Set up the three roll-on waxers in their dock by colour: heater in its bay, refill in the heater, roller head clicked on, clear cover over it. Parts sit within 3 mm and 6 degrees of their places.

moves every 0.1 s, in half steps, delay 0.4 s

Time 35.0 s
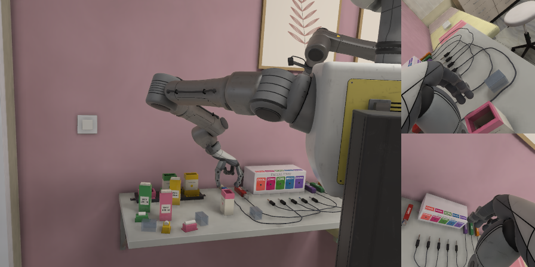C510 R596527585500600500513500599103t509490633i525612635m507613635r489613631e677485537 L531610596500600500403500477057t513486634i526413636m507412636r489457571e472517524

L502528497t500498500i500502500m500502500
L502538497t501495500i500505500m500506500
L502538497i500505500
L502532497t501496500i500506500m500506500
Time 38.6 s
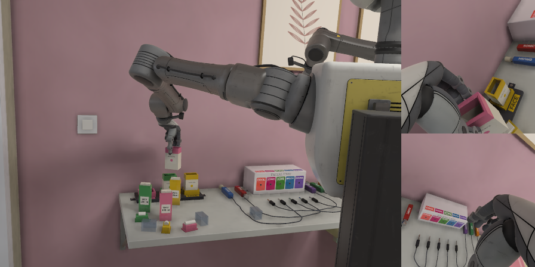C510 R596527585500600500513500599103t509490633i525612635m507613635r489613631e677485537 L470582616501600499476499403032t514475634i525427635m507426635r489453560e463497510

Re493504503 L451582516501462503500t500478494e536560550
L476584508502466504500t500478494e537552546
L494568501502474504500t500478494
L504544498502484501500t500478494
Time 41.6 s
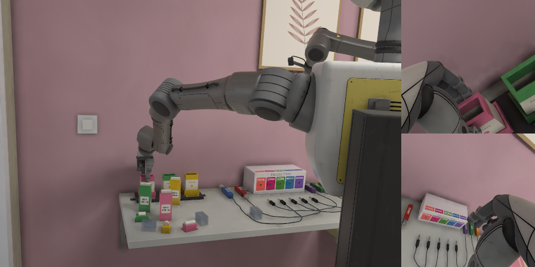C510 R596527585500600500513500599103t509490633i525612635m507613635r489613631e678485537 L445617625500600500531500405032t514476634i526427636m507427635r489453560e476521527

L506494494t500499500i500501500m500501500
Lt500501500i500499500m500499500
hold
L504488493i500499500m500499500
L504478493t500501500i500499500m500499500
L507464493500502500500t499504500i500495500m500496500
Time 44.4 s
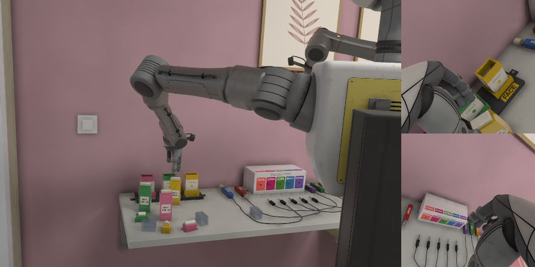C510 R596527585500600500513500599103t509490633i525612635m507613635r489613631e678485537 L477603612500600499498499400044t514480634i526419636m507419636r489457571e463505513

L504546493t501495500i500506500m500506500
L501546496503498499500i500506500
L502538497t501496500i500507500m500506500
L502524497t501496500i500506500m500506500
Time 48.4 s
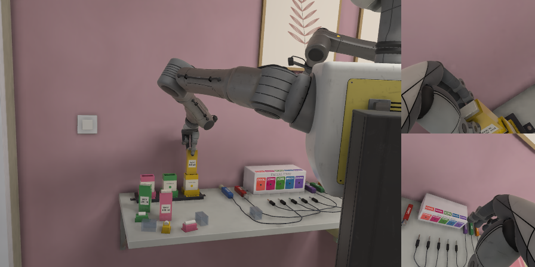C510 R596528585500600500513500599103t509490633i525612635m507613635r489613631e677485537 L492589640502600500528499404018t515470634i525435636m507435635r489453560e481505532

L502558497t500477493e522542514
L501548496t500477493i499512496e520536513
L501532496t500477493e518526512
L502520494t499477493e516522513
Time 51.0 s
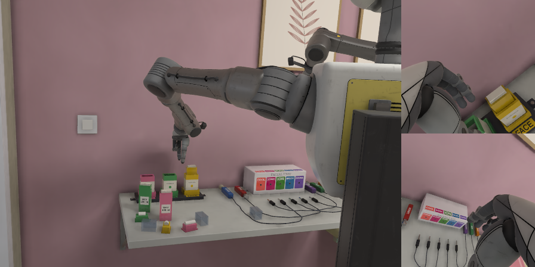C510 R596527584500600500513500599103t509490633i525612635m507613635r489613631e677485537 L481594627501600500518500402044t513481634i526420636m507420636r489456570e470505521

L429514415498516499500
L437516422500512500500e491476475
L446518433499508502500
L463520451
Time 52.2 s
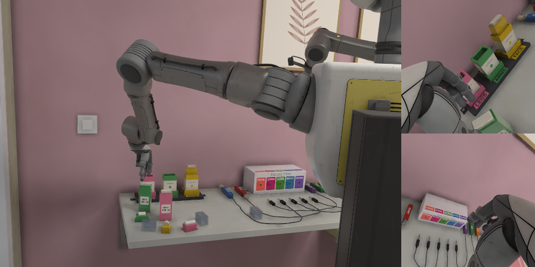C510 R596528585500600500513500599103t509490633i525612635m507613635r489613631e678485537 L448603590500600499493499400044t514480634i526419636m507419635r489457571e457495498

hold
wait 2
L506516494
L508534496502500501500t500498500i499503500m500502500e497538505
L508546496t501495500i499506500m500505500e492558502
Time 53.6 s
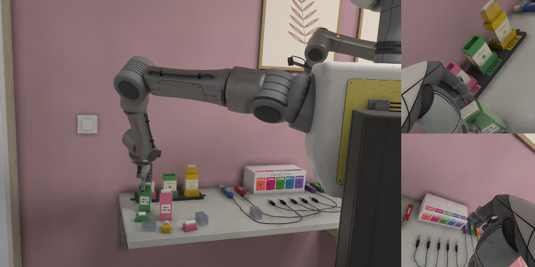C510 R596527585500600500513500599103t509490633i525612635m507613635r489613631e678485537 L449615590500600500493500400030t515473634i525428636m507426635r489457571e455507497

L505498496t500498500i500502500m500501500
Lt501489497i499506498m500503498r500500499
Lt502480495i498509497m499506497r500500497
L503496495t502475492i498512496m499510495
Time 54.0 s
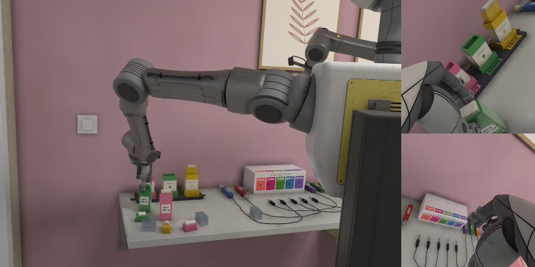C510 R596527585500600500513500599103t509490633i525612635m507613635r489613631e678485537 L449616589500600500493500400022t515471634i526433636m507432635r489457571e455508497

L505484496t502477493r500500497
L507466497500498500500t502477493i498513496m500511496r500500497
L507444500500494500500t502477493r500500497
L509426504500490500500t502477493m499510496r500499497
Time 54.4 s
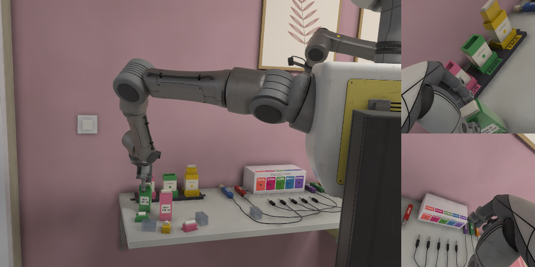C510 R596527585500600500513500599103t509490633i525612635m507613635r489613631e678485537 L449616590500600500493500400019t515469634i526434636m507433635r489457569e455508497

L518414517500486500500t502477492r500499497e503458495
L527408532500482500500t502477492r500499497
L535416552500480500500t502477492
L540430567500478500500t502477492r500499498
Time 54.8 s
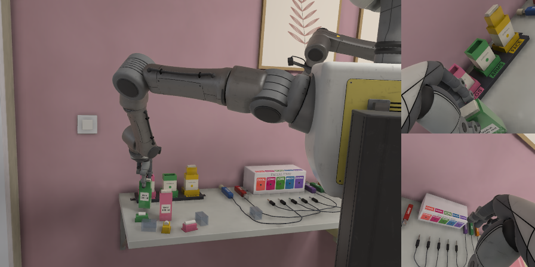C510 R596528585500600500513500599103t509490633i525612635m507613635r489613631e678485537 L449610590500600500494500400018t515469634i526434636m507434635r489457565e455504496

L543446579500478500500t502477492
L546460586500478500500t501477493r500498499
L548468590500480500500t501478493e543518584
L548472590500482500500t501477493e551518586
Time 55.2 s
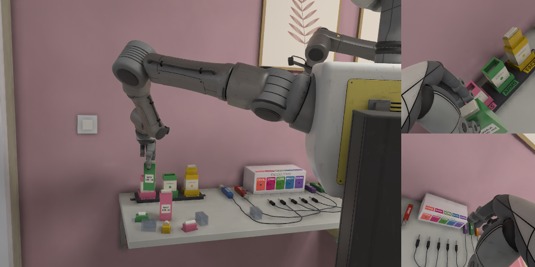C510 R596527584500600500513500599103t509490633i525612635m507613635r489613631e678485537 L452592597500600500507500400018t515469634i526434636m506434635r489455562e455496495

L545478580499488502500t501477492e552520580
L540486567501492503500t501477492e549524571
L528498548t501477492e539524553
L517506528t501477493e531518537
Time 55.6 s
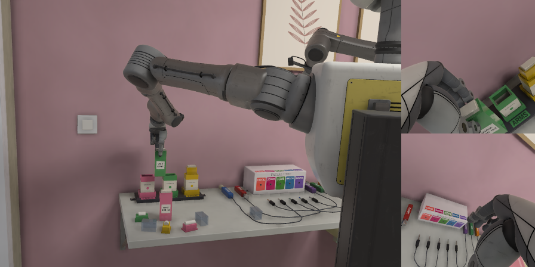C510 R596528585500600500513500599103t509490633i525612635m507613635r489613631e678485537 L461584615501600500522499402018t515469634i525434636m506434635r489453560e461498507

L508504510t501478493e517514521
Lt501478493e509508511
Lt501477492
Lt501477492
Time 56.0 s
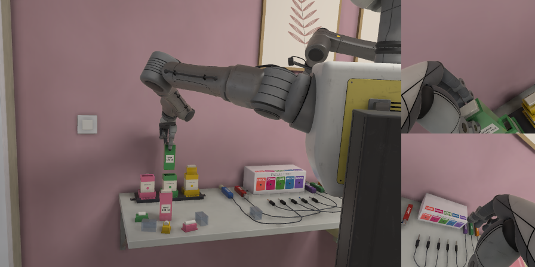C510 R596528585500600500513500599103t509490633i525612635m507613635r489613631e677485537 L469582630500600499529499404018t515469634i526434636m506434635r489453560e470502521

Lt501478493
Lt500478493i498513495
L501498498t500478493
L499496497t500478493
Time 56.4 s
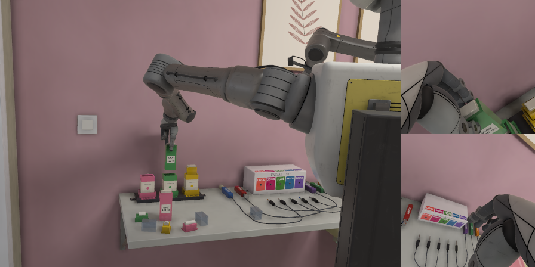C510 R596527585500600500513500599103t509490633i525612635m507613635r489613631e677485537 L469583632500600499529500404018t515469634i525434636m506434635r489453560e471503522

Lt500477493
Lt500477493
Lt500477493
Lt500477493
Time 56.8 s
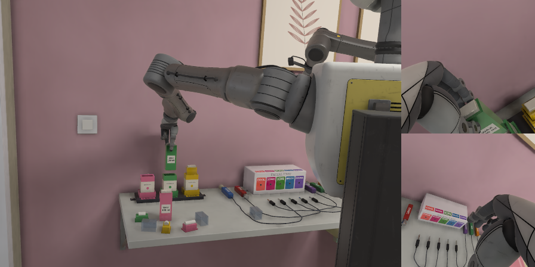C510 R596527585500600500513500599103t509490633i525612635m507613635r489613631e678485537 L469583633500600500529500404018t515469634i526434636m506434635r489453560e471503522

L501506496501498498500t500477493
L499524494t500477493
L499534494503498499500t500477493
L501528496t500477493
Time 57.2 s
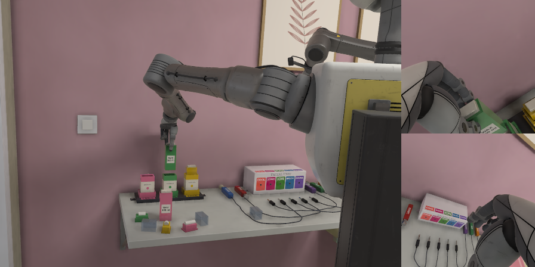C510 R596527585500600500513500599103t509490633i525612635m507613635r489613631e677485537 L469583632500600500529500404018t515469634i526435636m506434635r489453560e471503522

L503526495t500477493
L503530495t500477493
L503544495t500477493
L502558497t499477493
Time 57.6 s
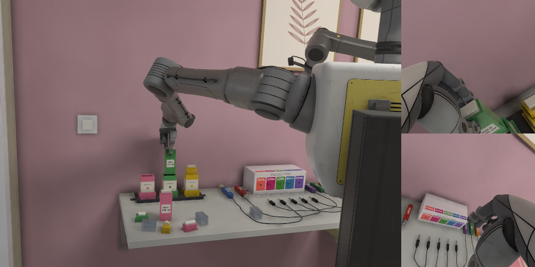C510 R596527585500600500513500599103t509490633i525612635m507613635r489613631e677485537 L468588632501600501530500405018t515469634i526435636m506434635r489453560e471505523

L501564496t499477493
L502556497t499477493i498512496
L502540497t499477493e519528518
L503524495t499477493e517520518
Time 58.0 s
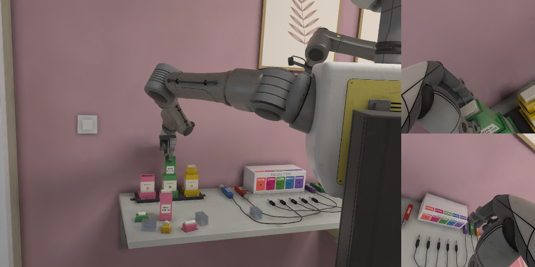C510 R596527585500600500513500599103t509490633i525612635m507613635r489613631e677485537 L468596632501600501530500405018t515469634i526435636m506434635r489453560e472510524

L503510495t499477492
Lt499477492
Lt499477493
Lt499477493
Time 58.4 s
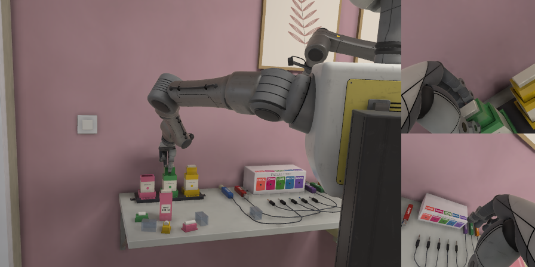C510 R596528585500600500513500599103t509490633i525612635m507613635r489613631e677485537 L468608632501600501530500404018t515469634i526434636m506434635r489453560e474517526

Lt499477493
Lt499488497i499506498m500505498
L501498496t500499500i500499500m500500501
Lt500501500m500499500
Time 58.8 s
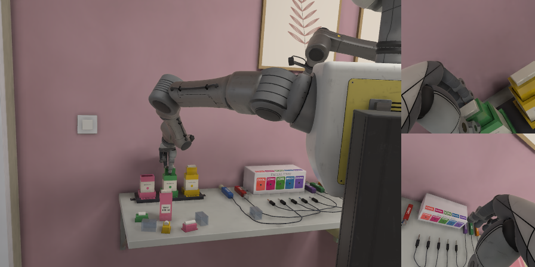C510 R596527584500600500513500599103t509490633i525612635m507613635r489613631e677485537 L469608632501600501530501405018t515469634i525435636m506434635r489453560e475518527

Li500499500
L502490497i500499500m500499500
L503476495t500500499m500498500
L504458493t499504500i500495500m500495500
L503438488t499508500i500490500m500491500r500502505
L503434466t500502500i500496500m500497500r500502506
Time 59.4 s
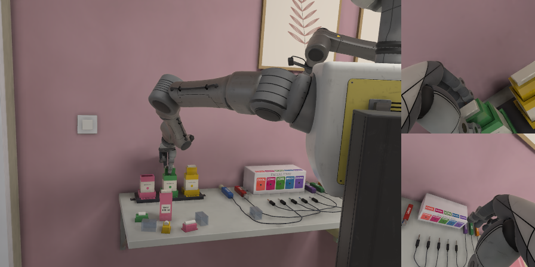C510 R596528585500600500513500599103t509490633i525612635m507613635r489613631e677485537 L468609632501600501530501405022t515472635i526433636m506433635r489453560e475518527

L504448433498502499500t500502500i500496500m500497500r500502507
L504468404497506501500t500503500i500495500m500495500r500501505
L504488385498506499500t499504500i500494500m500493500r500501504
L504504378498506499500t500502500
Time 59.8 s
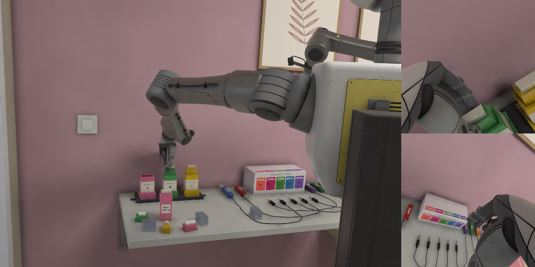C510 R596527585500600500513500599103t509490633i525612635m507613635r489613631e677485537 L468601632501600501530501405032t514475634i526427636m506427635r489454562e472513524

L505512376498506499500r500500502e462474427
L505516376498506499500r500500501
L505518376498506499500
L504520382498506499500
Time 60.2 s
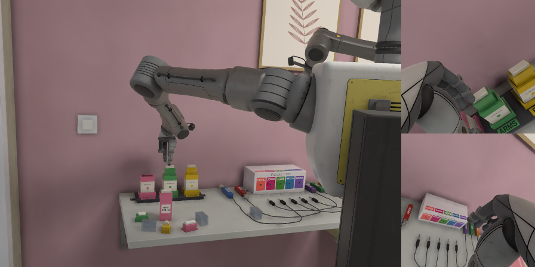C510 R596527584500600500513500599103t509490633i525612635m507613635r489613631e677485537 L469594615500600501527501404042t514479634i526421636m506421636r489456570e461505509

L504522392
L503524413497504498500
L504526440
L502520468
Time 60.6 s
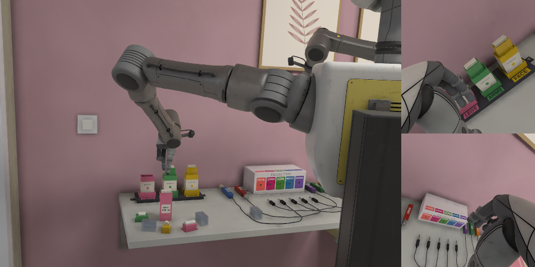C510 R596527585500600500513500599103t509490633i525612635m507613635r489613631e678485537 L470597590500600501523501403044t514479634i526419636m506419636r489456571e454499492

L503510485
L502502494
hold
hold
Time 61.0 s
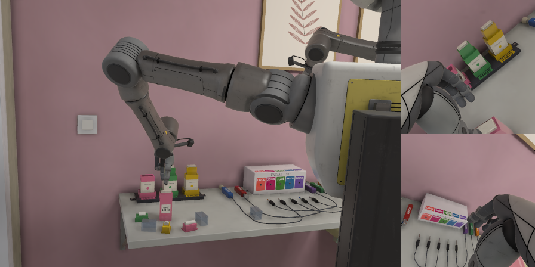C510 R596527584500600500513500599103t509490633i525612635m507613635r489613631e677485537 L471602572500600500521500402044t514479634i526419636m506419636r489456571e451496482

hold
hold
L499498497
hold
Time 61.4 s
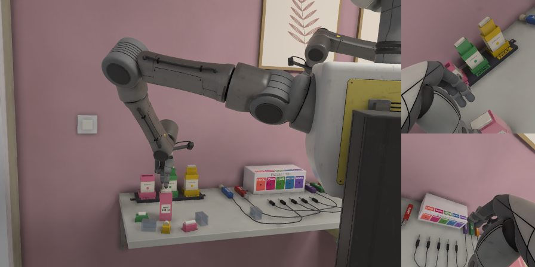C510 R596528585500600500513500599103t509490633i525612635m507613635r489613631e677485537 L471603571501600500521500402044t514479634i526419636m506419636r489456571e451496482

L501498498
hold
hold
L502514497
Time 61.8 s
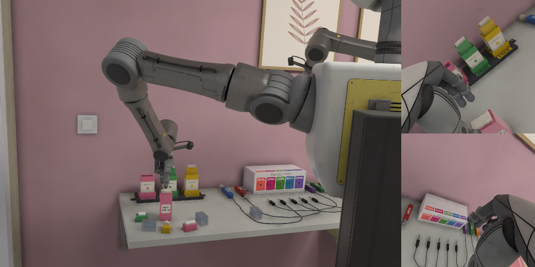C510 R596527585500600500513500599103t509490633i525612635m507613635r489613631e677485537 L471603571501600500521499402044t514479634i526419636m506419636r489456571e451496482

L502534497t500498500i500503500m500502500
L502546497501500503500t501494500i500506500m500505500
L502546497i500507500m500505500
L501536496t501495500i500507500m500505500
L502524497t501496500i500507500m500505500
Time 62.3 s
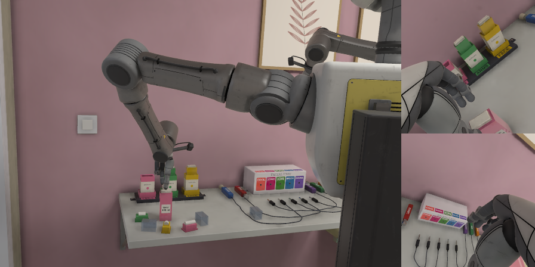C510 R596527584500600500513500599103t509490633i525612635m507613635r489613631e677485537 L471606571501600500521499402044t514479634i526420636m506419636r489456571e451497482

L502510497t501496500i500507500m500505500
Lt501496500i500507500m500505500
Lt501495500i500507500m500505500
Lt500501500i500502499m500505500
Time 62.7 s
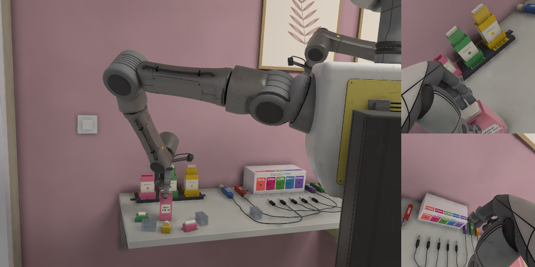C510 R596528585500600500513500599103t509490633i525612635m507613635r489613631e677485537 L470615571499600500521500402030t515473634i526428636m506425636r489456571e451503485

Lm500505500
Lm500506500
Lt501492499i499504499m500502499
Lt502482496i499508498m500504497r500500498
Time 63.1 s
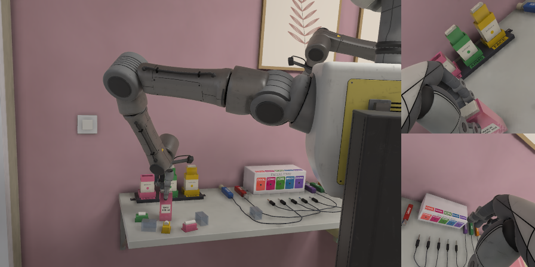C510 R596527585500600500513500599103t509490633i525612635m507613635r489613631e678485537 L471615571499600500521500402021t515471635i526434637m506432636r489456571e451505486

L502496497t503475492i498512496m500508495r500500497
L502482497t502475492i498513496m500511495r500500497
L500462500500498500500t502477492i497514495m499511495r500500497
L495438511t502477493r500500497
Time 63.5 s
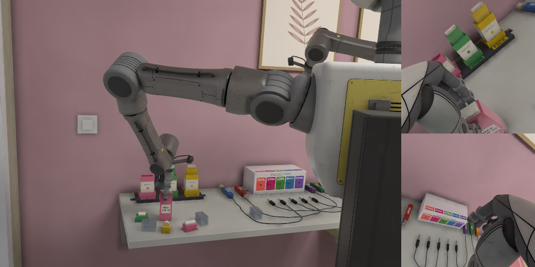C510 R596527585500600500513500599103t509490633i525612635m507613635r489613631e677485537 L471616571499600500521500402020t515471635i526435635m507434636r489456571e451505486

L490420527500498500500t502477493r500500497
L480416549501498498500t502477493r500499497
L468424570500496500500t502477492r500499497e511480524
L462438586500496500500t502477492r500499497e515494543
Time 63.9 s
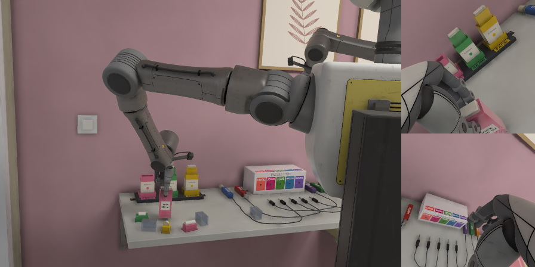C510 R596528585500600500513500599103t509490633i525612635m507613635r489613631e677485537 L470611571500600499522500402018t515469634i526435636m507434635r489456567e451502485

L461448594502496501500t502477492r500499497e518504555
L457456597502494501500t502477492
L457456597502494501500t502477493r500499499
L456456598t502477493
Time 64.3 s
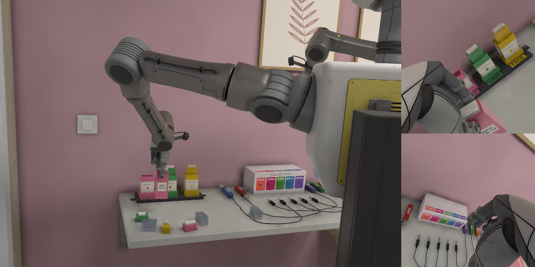C510 R596527584500600500513500599103t509490633i525612635m507613635r489613631e678485537 L465596583500600499523499403018t515469634i526435636m506434635r489455563e452496485

L456460596501496503500t502477493
L459466591501496503500t502477493
L464474579t502477492
L475488560t502477492
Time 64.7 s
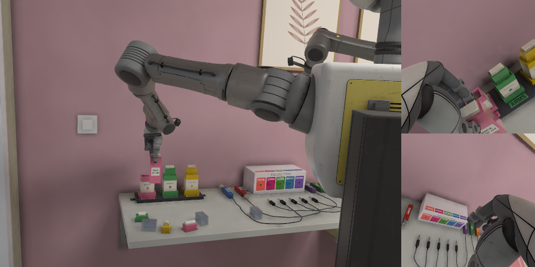C510 R596528585500600500513500599103t509490633i525612635m507613635r489613631e677485537 L455587603501600499526499404018t515469634i526435636m506434635r489454560e456496496

L484500535t501477493
L492504512t501477493
Lt501477493
L503496495t501477493
